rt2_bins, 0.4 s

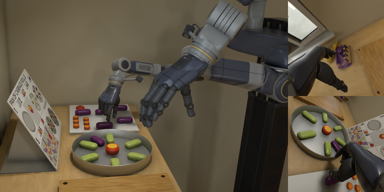R 450 -332 82, 1 -1 -100, 71 70 0, 25, tips 15 19 124, 15 75 125, 6 44 74, -10 40 65, -22 39 59. L 580 379 387, 0 0 -100, -100 0 0, 96, tips 15 12 123, 21 -106 124, 4 -106 125, -13 -107 122, -28 -104 102. Base. Camera 945 1009 675, -41 -85 -32, -91 42 5

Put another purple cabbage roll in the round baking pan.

0 73 81 117 128 127 211 187 128 128 128 128 128 128 128 128 128 128 128 129 128 128 128 128 128 128 128 128 128 0 128 128 128 128 128 128 128 128 128 128 128 128 128 128 128 128 128 128
